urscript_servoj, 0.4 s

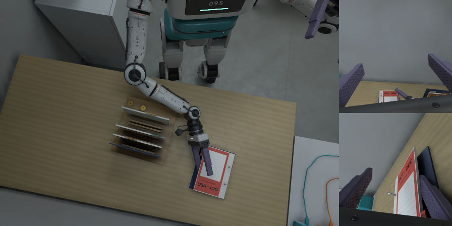R joints 58 16 -94 68 -30 -49 4, 718 -50 67, 97 14 -19, -14 -29 -95, 91. L joints 31 53 40 144 -92 83 44, 383 264 518, 87 -48 -7, -43 -83 37, 128. Torso joints 375. Base. Camera 646 -198 1106, -19 1 -98, 8 100 0
servoj([1.0118, 0.2857, -1.6334, 1.1915, -0.5269, -0.8505, 0.0777]) # right
rq_move(74) # right
servoj([0.5457, 0.9291, 0.6979, 2.5077, -1.6012, 1.4511, 0.7649]) # left
rq_move(0) # left
set_torso([0.375])
set_base([0.000, 0.000, 0.0000])

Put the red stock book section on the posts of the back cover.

servoj([1.0457, 0.3317, -1.6376, 1.2675, -0.4398, -0.9942, -0.0070]) # right
rq_move(95) # right
servoj([0.5476, 0.9315, 0.6963, 2.5076, -1.6009, 1.4503, 0.7670]) # left
set_base([0.000, 0.000, 0.0003])
